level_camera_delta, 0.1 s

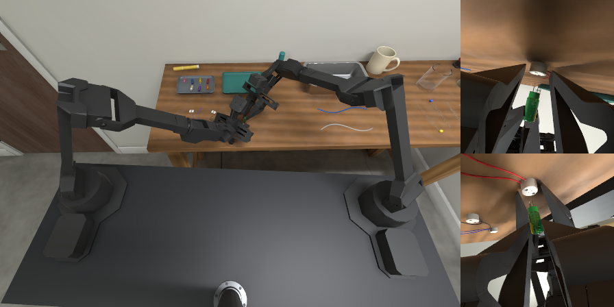R 61 584 503, -56 63 -54, 70 1 -71, 11. L 54 623 495, 49 60 63, -79 0 61, 26. Camera 640, 0 86 50, 100 0 0

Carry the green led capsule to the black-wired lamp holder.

R501499500500500499490 L500499500500500500505
